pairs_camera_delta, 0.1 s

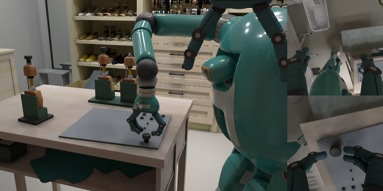R 11 138 958, 0 95 30, -90 -13 42, 37, tips 0 -27 130, 12 26 130, -12 26 131. L 141 -47 423, 0 95 30, -87 -15 47, 126, tips 0 75 145, 12 -74 147, -12 -74 147. Base. Camera 466, 0 -95 -31

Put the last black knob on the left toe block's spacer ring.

R: position x=+0 y=+12 z=+4 rotation rx=+0.4 ry=-0.2 rz=+0.6 grip=+1 thumb thumb_x=+0 thumb_y=+0 thumb_z=+0 index index_x=+0 index_y=+1 index_z=+0 middle middle_x=+0 middle_y=+0 middle_z=+0 | L: position x=+0 y=+0 z=+0 | base forward=+0 left=+0 turn_left=+0.0
